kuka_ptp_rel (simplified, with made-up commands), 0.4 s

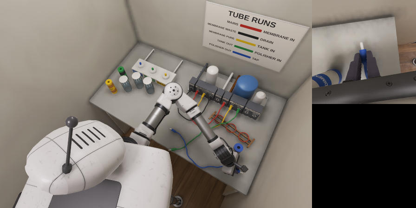R joints 16 96 109 120 113 47 -40, 328 -497 861, -13 -46 -88, -96 27 0, 13. Torso joints 674. Base. Camera 105 -271 1993, 43 22 -87, 20 -97 -15

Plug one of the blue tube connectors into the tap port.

PTP_REL {A1 -12.20, A2 2.70, A3 -3.70, A4 10.49, A5 4.71, A6 7.81, A7 -17.44}
GRIP(0.4)
